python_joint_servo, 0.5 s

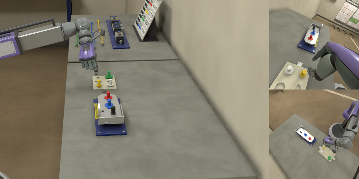R joints -31 102 181 -40 -96 103, 704 247 99, 27 7 -96, 29 -96 1, 9, tips 15 27 122, 15 68 123, 6 36 87, -9 31 78, -18 32 70. Torso joints 498. Base. Camera 1394 -1435 797, -26 88 -40, 96 29 2
arm.servo_j([-0.543, 1.782, 0.181, -0.706, -1.667, 1.801])
arm.gripper.move(0.009)
arm.move_thumb(0.015, 0.027, 0.122)
arm.move_index(0.015, 0.068, 0.123)
arm.move_middle(0.006, 0.036, 0.087)
arm.move_ring(-0.009, 0.031, 0.078)
arm.move_little(-0.018, 0.032, 0.070)
torso.move(0.498)
base.move(0.000, 0.000, 0.000)

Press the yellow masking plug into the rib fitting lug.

arm.servo_j([-0.558, 1.754, 0.179, -0.681, -1.649, 1.799])
arm.move_thumb(0.015, 0.028, 0.122)
arm.move_index(0.015, 0.067, 0.123)
arm.move_little(-0.018, 0.032, 0.071)
